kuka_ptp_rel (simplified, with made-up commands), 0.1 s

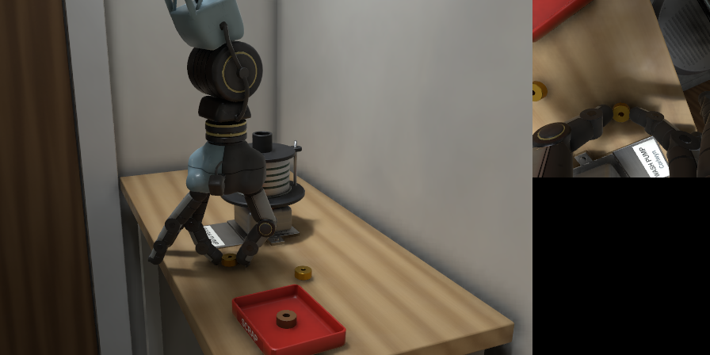R joints 28 28 11 133 -16 20 -138, 502 -144 24, 0 0 -100, -70 71 0, 20, tips 0 -23 175, 30 107 171, 0 21 177, -30 109 170. Torso joints 517. Camera 51 -839 409, 57 76 -31, 80 -60 0

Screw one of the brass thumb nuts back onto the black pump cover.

PTP_REL {A1 0.94, A2 -1.60, A3 1.20, A4 -0.37, A5 0.83, A6 2.06, A7 -0.65}
GRIP(5.7)
SET_index({index_x 0.0, index_y -2.4, index_z 1.2})
